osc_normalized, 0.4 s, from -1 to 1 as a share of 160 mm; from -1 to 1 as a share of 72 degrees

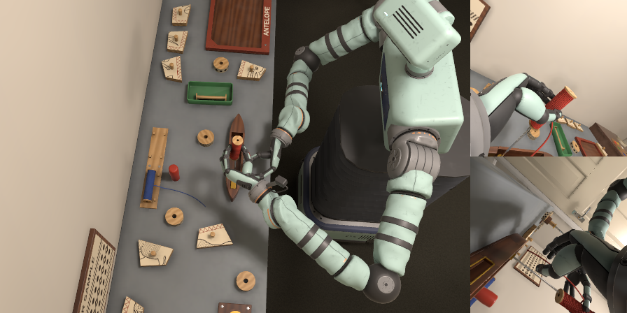R 502 213 84, 92 37 -14, -38 93 -1, 22, tips 13 22 105, 18 56 105, 4 56 105. L 549 218 219, 17 -99 0, -99 -17 -1, 19, tips 13 -19 104, 19 -50 105, 3 -50 105. Base. Camera 550 690 1213, 0 -41 -91, -100 -7 4

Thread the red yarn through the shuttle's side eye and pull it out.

[0.000, 0.000, 0.000, 0.000, 0.000, 0.000, 0.47, 0.000, 0.000, 0.000, 0.000, 0.000, 0.000, 0.000, 0.000, 0.000, 0.000, -0.005, 0.028, 0.000, 0.000, 0.000, 0.91, 0.000, 0.000, 0.000, 0.000, 0.000, 0.000, 0.000, 0.000, 0.000, 0.000, 0.000, 0.000]
